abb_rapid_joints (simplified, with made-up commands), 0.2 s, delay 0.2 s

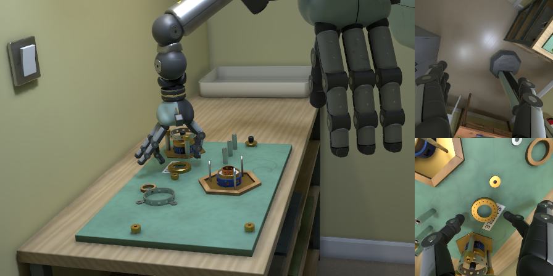R joints 84 53 -113 83 -62 0 111, 529 -402 55, -1 0 -100, 99 16 -1, 73, tips 0 -46 145, 23 98 133, 0 45 147, -23 99 132. L joints 0 130 4 126 -66 33 -135, 379 411 382, 0 0 -100, 0 -100 0, 126, tips 0 76 145, 23 -74 147, 0 -74 147, -23 -74 147. Torso joints 859. Base. Camera 543 924 540, -6 -95 -32, -99 9 -6
T_ROB_R: MoveAbsJ [84.5,53.3,-113.5,82.6,-62.2,0.2,111.0], v10, fine, tool0;
T_ROB_R: g_MoveTo 73.3;
T_ROB_R: Set_thumb [0.0,-46.3,145.1];
T_ROB_R: Set_index [23.0,97.9,133.2];
T_ROB_R: Set_middle [0.0,44.7,146.6];
T_ROB_R: Set_ring [-23.0,99.4,132.0];
T_ROB_L: MoveAbsJ [0.1,130.1,4.0,126.3,-66.0,33.5,-134.9], v10, fine, tool0;
T_ROB_L: g_MoveTo 126.1;
T_ROB_L: Set_thumb [0.0,75.7,144.9];
T_ROB_L: Set_index [23.0,-74.1,146.5];
T_ROB_L: Set_middle [0.0,-74.1,146.5];
T_ROB_L: Set_ring [-23.0,-74.1,146.5];
Set_torso [858.5];
Set_base [0.0,0.0,0.0];

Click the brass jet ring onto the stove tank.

T_ROB_R: MoveAbsJ [82.1,51.8,-113.5,80.2,-60.3,0.0,110.5], v80, fine, tool0;
T_ROB_R: g_MoveTo 74.1;
T_ROB_R: Set_thumb [0.0,-46.4,145.1];
T_ROB_R: Set_index [23.0,102.7,128.6];
T_ROB_R: Set_middle [0.0,45.5,146.6];
T_ROB_R: Set_ring [-23.0,102.4,129.1];
Set_base [0.0,0.1,0.0];
